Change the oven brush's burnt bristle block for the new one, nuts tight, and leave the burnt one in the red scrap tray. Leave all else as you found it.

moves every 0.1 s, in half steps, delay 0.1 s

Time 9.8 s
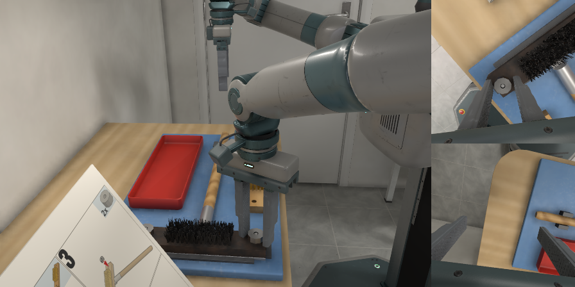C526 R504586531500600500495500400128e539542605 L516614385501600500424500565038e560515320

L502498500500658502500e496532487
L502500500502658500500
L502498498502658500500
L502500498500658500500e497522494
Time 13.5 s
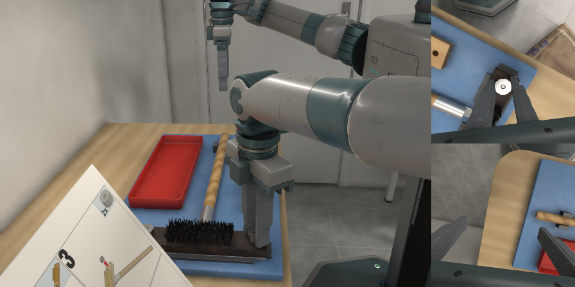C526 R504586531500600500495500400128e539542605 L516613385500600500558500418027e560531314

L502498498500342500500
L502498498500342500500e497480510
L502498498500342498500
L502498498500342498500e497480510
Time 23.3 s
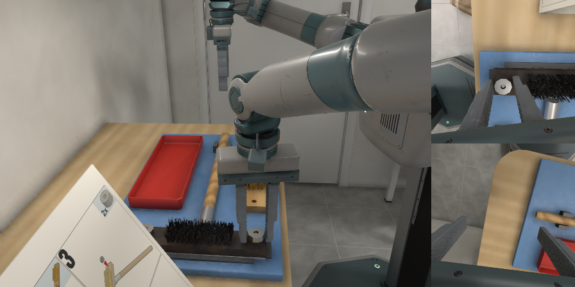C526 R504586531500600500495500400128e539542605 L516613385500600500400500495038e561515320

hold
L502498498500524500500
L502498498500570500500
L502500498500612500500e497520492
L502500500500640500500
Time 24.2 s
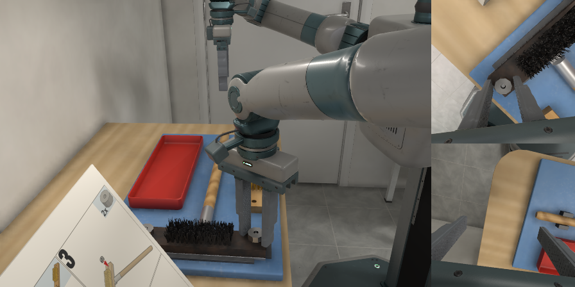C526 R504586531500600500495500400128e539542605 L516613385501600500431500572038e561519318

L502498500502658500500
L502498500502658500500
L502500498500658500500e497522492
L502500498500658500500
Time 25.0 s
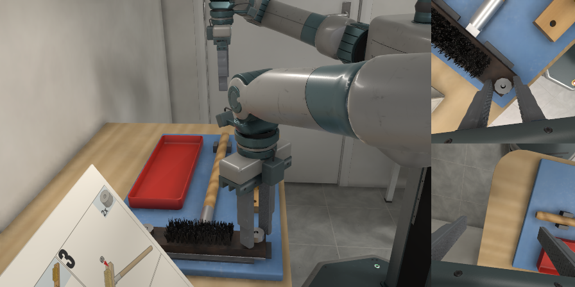C526 R504586531500600500495500400128e539542605 L516613385501600500579500562038e560526315

L502498500500658500500e497518496
L502498500500658500500
L502500498500660500500e499516496
L502500500500660500500
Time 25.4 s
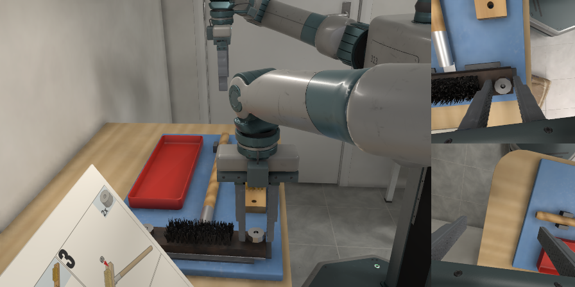C526 R504586531500600500495500400128e539542605 L516613385500600499599500483038e560528315

L502498500500658500500
L502498500500658500500e499516496
L502498498500658500500
L500498498500658500500e498514498
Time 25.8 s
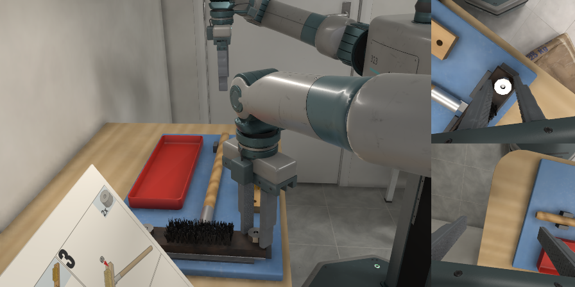C526 R504586531500600500495500400128e539542605 L516613385500600500553500415038e560531314

L502500498500658500500
L502500500500658500500e496514500
L502500500500634500500
L502498500500590500500
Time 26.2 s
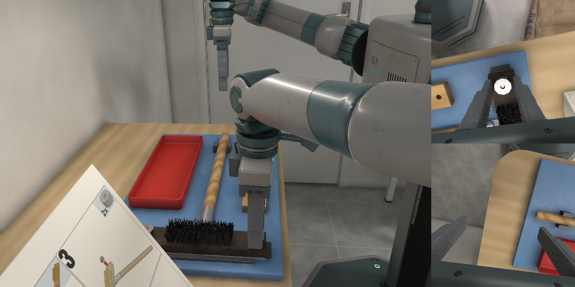C526 R504586531500600500495500400128e539542605 L516613385500600500473500404038e560534313

hold
hold
L502498500500506500479
hold
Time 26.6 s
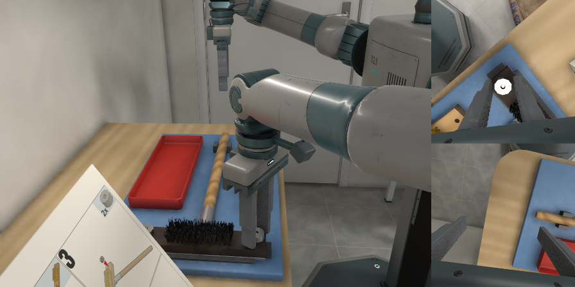C526 R504586531500600500495500400128e539542605 L516613385500600500439500421038e560535313

hold
hold
L502498500500474500500
L502498500500430500500e498492504
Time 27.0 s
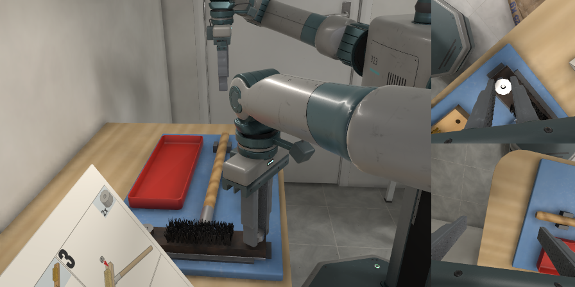C526 R504586531500600500495500400128e539542605 L516613385500600500438500421027e560535313

L502498500500388500500
L502498498500360500500e497484508
L500498498500348500500
L500498498500344500500
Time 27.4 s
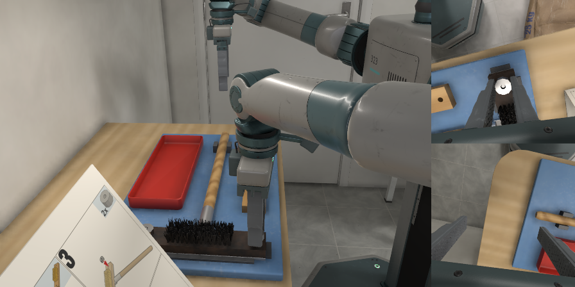C526 R504586531500600500495500400128e539542605 L516613385500600500489500401027e560533313

L500498498500342500500e497484508
L500498498500342500500
L500498498500342500500
L502498498500342500500e497482510
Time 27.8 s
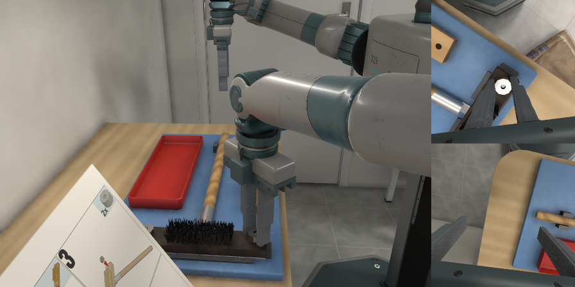C526 R504586531500600500495500400128e539542605 L516613385500600500566500425027e560531314

L502498498500342500500
L502498498500340500500e499478508
L502498498500340500500
L502498498500340500500e499480508
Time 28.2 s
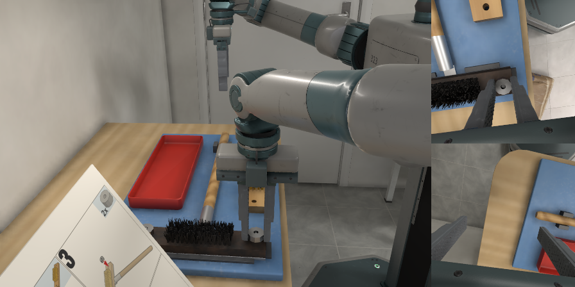C526 R504586531500600500495500400128e539542605 L516613385500600500600500498027e560528314

L502498498500342500500
L502498498500342500500e499480508
L502498498500342500500
L504498499500342500500e501480506
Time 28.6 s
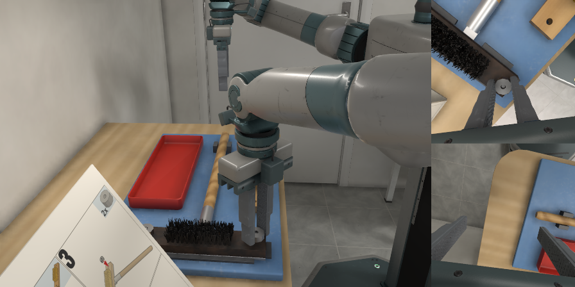C526 R504586531500600500495500400128e539542605 L516613385500600500569500573027e560525315

L504498499500342500500
L504498499500340500500e501478508
L504498499500340500500
L504498499500340500500e501476510
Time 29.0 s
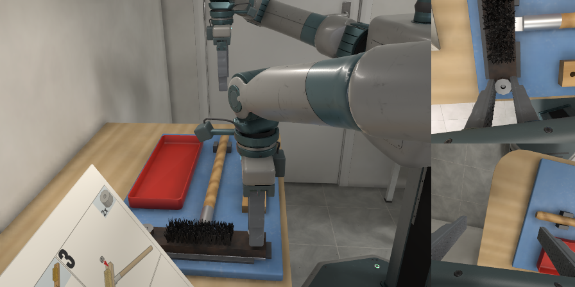C526 R504586531500600500495500400128e539542605 L516613385500600500492500600027e560522316

L504498499500342500500
L504498499500342500500e500474512
L504498500500342500500
L504498500500342500500
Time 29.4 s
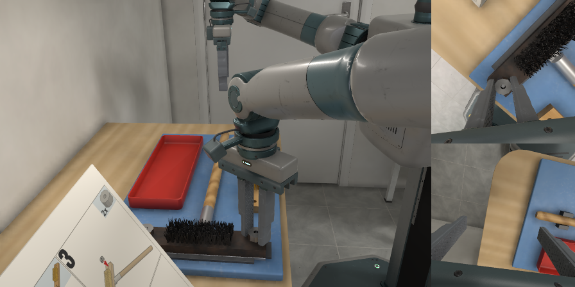C526 R504586531500600500495500400128e539542605 L516613385500600500421500561027e561519318

L502498500500366500500e499478512
L502498500500410500500
hold
hold
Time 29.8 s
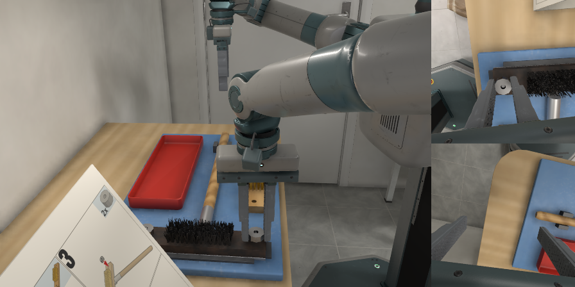C526 R504586531500600500495500400128e539542605 L516613385500600500400500499027e561515319

hold
hold
hold
L502500500500500500511
hold
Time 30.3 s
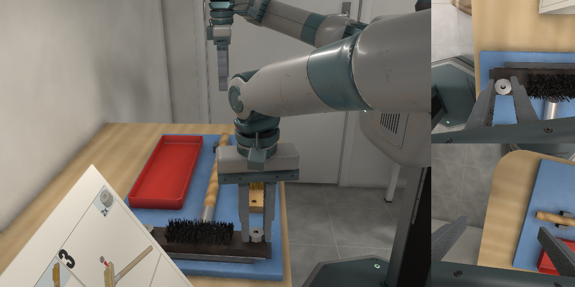C526 R504586531500600500495500400128e539542605 L516613385500600500400500495027e561515320

hold
hold
L502498498500524500500
L502498498500564500500
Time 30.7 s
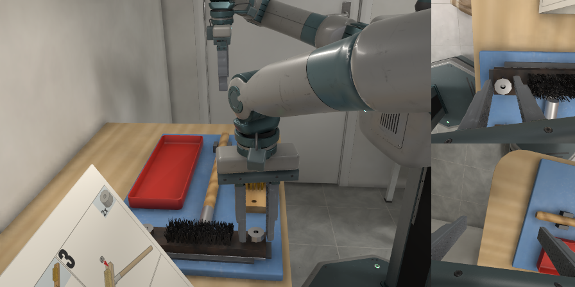C526 R504586531500600500495500400128e539542605 L516613385500600500400500495038e561515320

L502498498500606500500e499518490
L502498500500632500500
L502500500500642500500
L502498500502646500500e497522492
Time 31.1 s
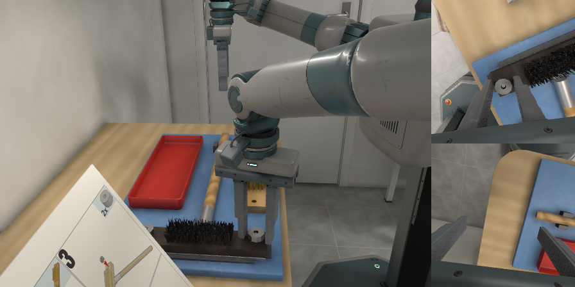C526 R504586531500600500495500400128e539542605 L516613385501600500411501545038e561517319

L502498498502648500500
L502498498502648500500
L502498498500650502500e497522494
L502500500500650502500
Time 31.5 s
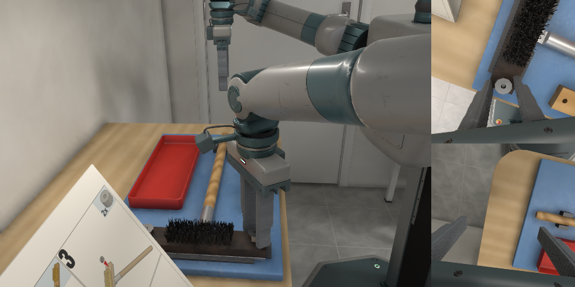C526 R504586531500600500495500400128e539542605 L516613385501600500468500595038e561521317

L502500500500650500500e497516494
L502498500500648500500
L502498498500648500500
L502498500500648500500e497520494
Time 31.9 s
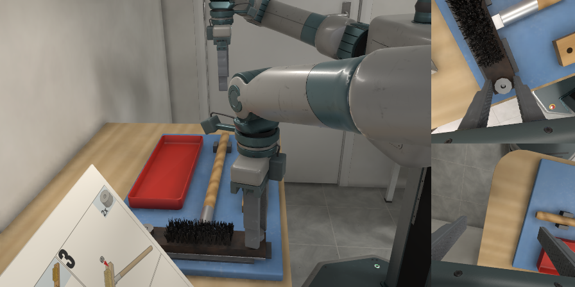C526 R504586531500600500495500400128e539542605 L516613385500600500545500589038e560524316

L502500500500648500500
L502500500500648500500e494516499
L502500500500650500500
L502498498500650500500
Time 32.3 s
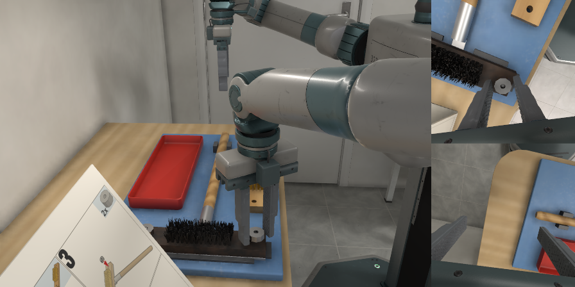C526 R504586531500600500495500400128e539542605 L516613385500600499595500532038e560527315

L502498498500650500500e499516496
L502498498500648500500
L500498500500648500500
L502498500500648500500e499514496
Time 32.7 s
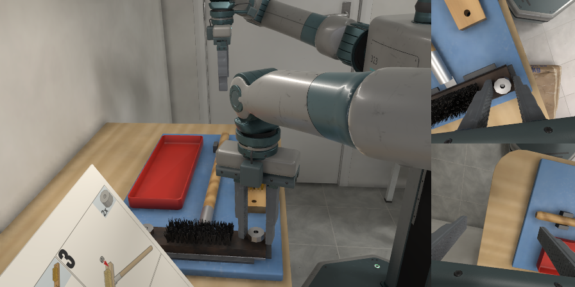C526 R504586531500600500495500400128e539542605 L516613385500600500589500455038e560529314

L502500500500648500500
L502498500500650500500
L502498500500626500500e496512500
L502498500500584500500
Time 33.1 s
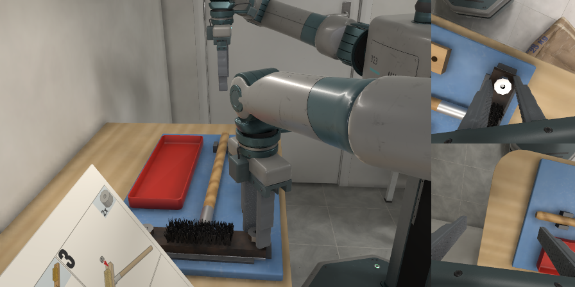C526 R504586531500600500495500400128e539542605 L516613385500600500532500405038e560532313

hold
hold
L502500498500506500479
hold
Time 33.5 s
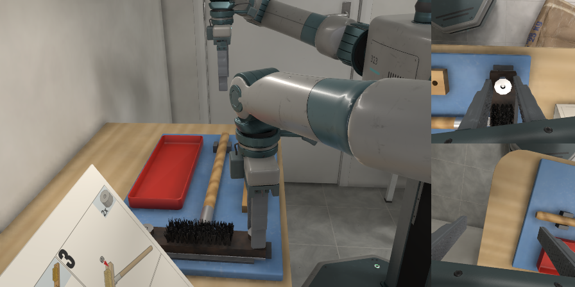C526 R504586531500600500495500400128e539542605 L516613385500600500506500400038e560532313

hold
hold
L502500498500476500500
L502500498500434500500
L502498498500394500500e497490506
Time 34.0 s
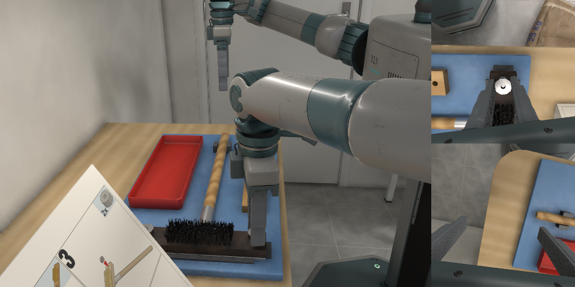C526 R504586531500600500495500400128e539542605 L516613385500600500507500400027e560533313

L502498498500368500500
L502498498500356500500e497484508
L502498498500352500500
L502498498500350500500e499478508
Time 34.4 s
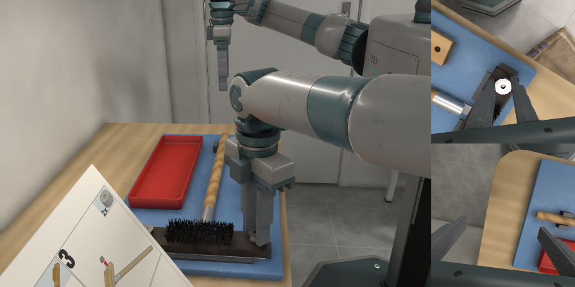C526 R504586531500600500495500400128e539542605 L516613385500600500562500421027e560531314

L502498498500350500500
L502498498500350500500
L502498498500350500500e497484508
L502498498500350500500
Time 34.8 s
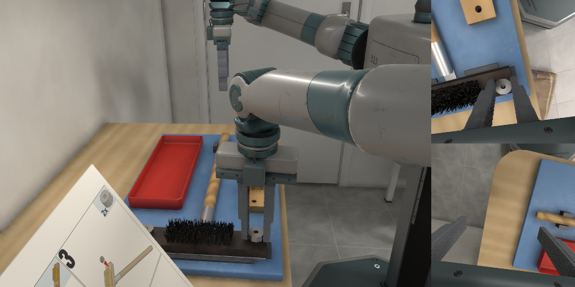C526 R504586531500600500495500400128e539542605 L516613385500600500599500488027e560528314

L502498498500350500500e499480508
L502498498500350500500
L502498498500350500500e499480508
L502498498500350500500
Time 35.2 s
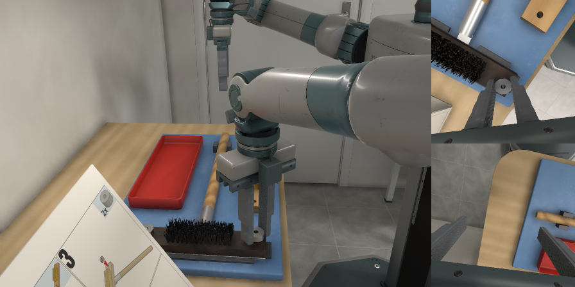C526 R504586531500600500495500400128e539542605 L516613385500600500579500562027e560526315

L502498498500352500500e501480506
L502498498500352500500
L502498498500352500500e501478508
L504498499500350500500
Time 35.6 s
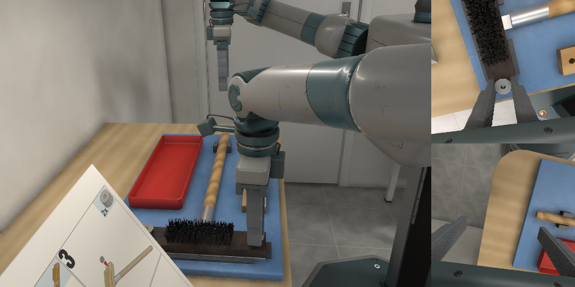C526 R504586531500600500495500400128e539542605 L516613385500600500512500599027e560523316

L504498499500350500500e501476510
L502498498500350500500
L502498500500352500500
L502498500500352500500e499476512
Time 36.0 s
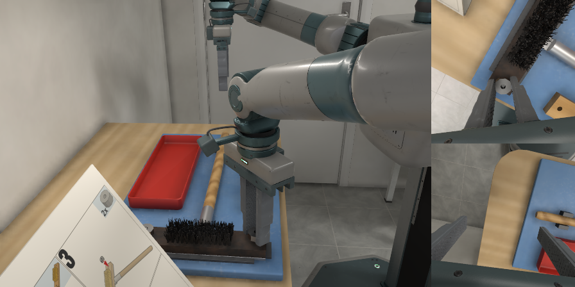C526 R504586531500600500495500400128e539542605 L516612385500600500438500579027e561519317

L502498500500352500500
L502496498500374500500
L502492500500416500500
L502490500500456500500
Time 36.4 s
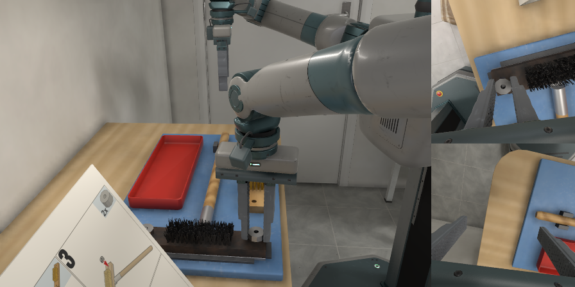C526 R504586531500600500495500400128e539542605 L516612385500600500401500514027e561516319

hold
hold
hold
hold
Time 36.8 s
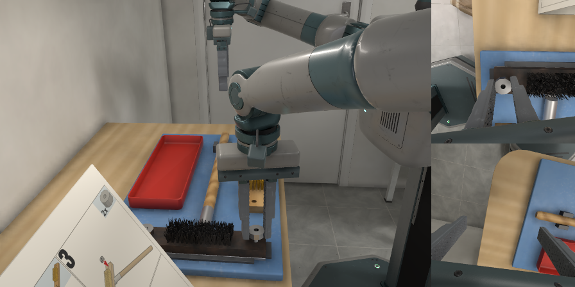C526 R504586531500600500495500400128e539542605 L516611385500600500400500495027e562515319

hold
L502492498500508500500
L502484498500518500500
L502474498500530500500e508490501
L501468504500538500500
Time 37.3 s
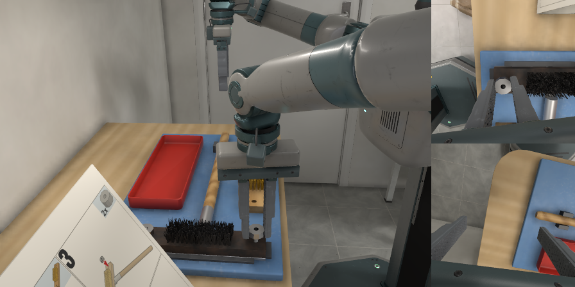C526 R504586531500600500495500400128e539542605 L516611385500600500400500498027e562515319

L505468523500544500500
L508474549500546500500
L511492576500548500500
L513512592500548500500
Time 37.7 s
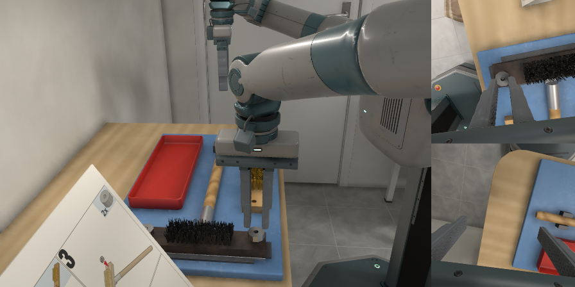C526 R504586531500600500495500400128e539542605 L516606388500600500402500519017e562513320

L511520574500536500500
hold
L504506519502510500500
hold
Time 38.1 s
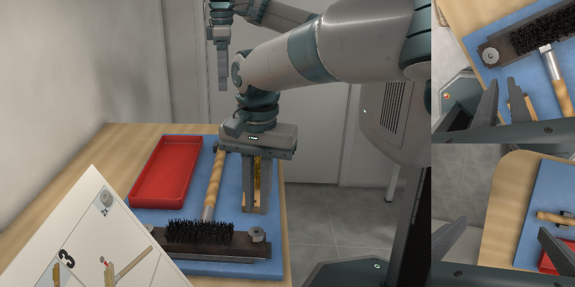C526 R504586531500600500495500400128e538542605 L517608399500600499408501539017e553512328

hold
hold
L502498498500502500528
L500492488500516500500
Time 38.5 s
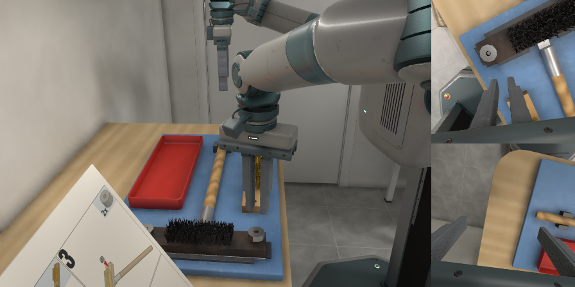C526 R504586531500600500495500400128e539542605 L518608400500600500409500541017e553512328

L500486472500536502500
L496484449500562502500
L495486429500582502500
L493494425500594500500e543538447
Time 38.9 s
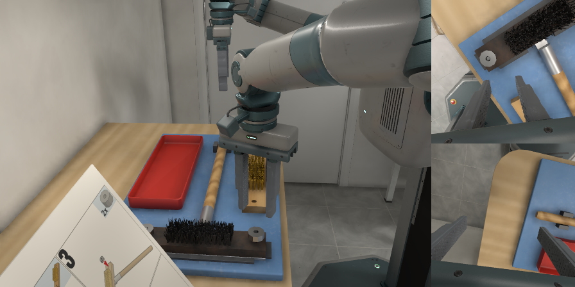C526 R504586531500600500495500400128e539542605 L517607397500600500415500553045e555513325

L495502431500600500500e538538454
L496518453500604500500e520538468
L499530474500602500500e502538482
L499536490500592500500
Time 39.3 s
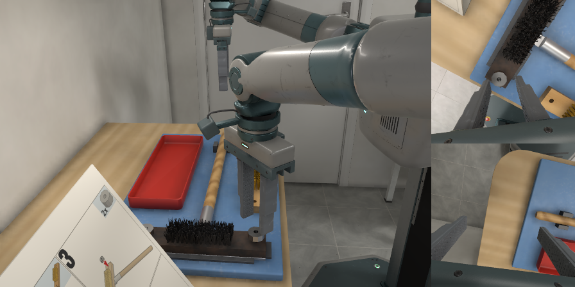C526 R504586531500600500495500400128e539542605 L516607386500600500452500588045e562519317

L500532496500574500500
L502520498500550500500
hold
hold
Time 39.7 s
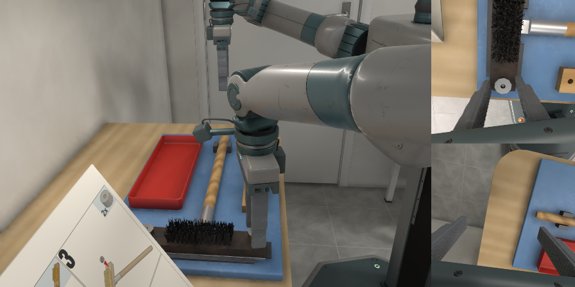C526 R504586531500600500495500400128e539542605 L516612385501600500493500600045e560524316

L502500500
hold
hold
hold
L502498500500500502472
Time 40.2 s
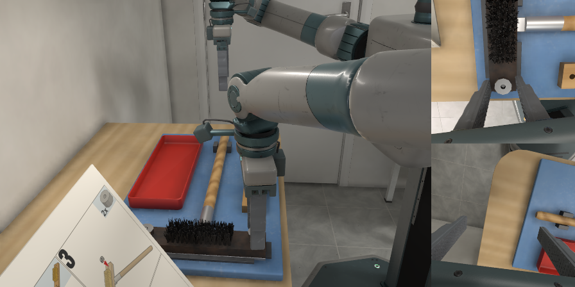C526 R504586531500600500495500400128e539542605 L516613385501600500498500600045e560524316

hold
hold
hold
L502498500500492500500
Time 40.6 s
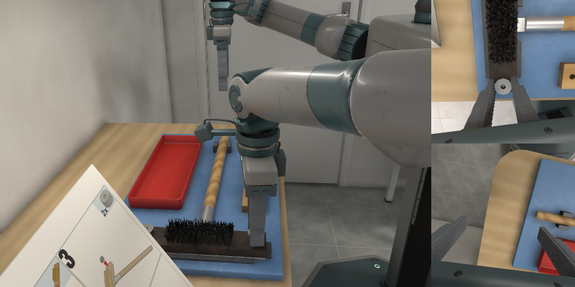C526 R504586531500600500495500400128e539542605 L516613385500600500498500600028e560524316

L502498500500456500500
L502498498500414500500e499486506
L502498498500378502500
L502498498500358502500
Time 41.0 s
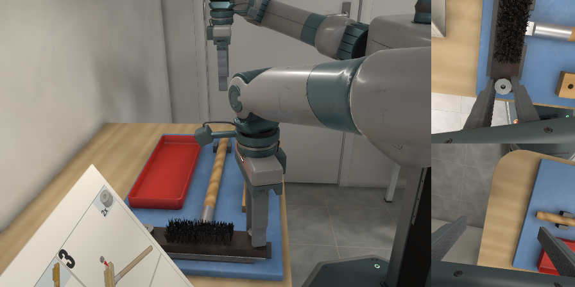C526 R504586531500600500495500400128e539542605 L516613385500600500476500597030e560524316

L504498499498350500500e499476510
L502498498500350500500
L502498500500350500500
L502496500500356500500e499476512
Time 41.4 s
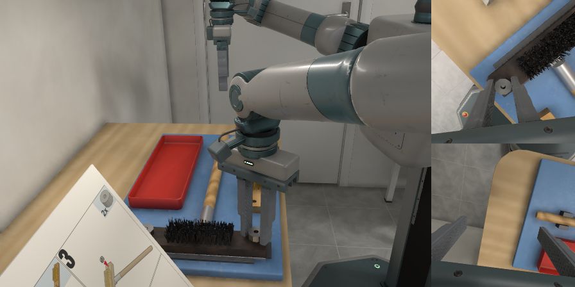C526 R504586531500600500495500400128e539542605 L516613385500600500415500553030e561521317

L502494500500390500500
L502490500
hold
L502490498
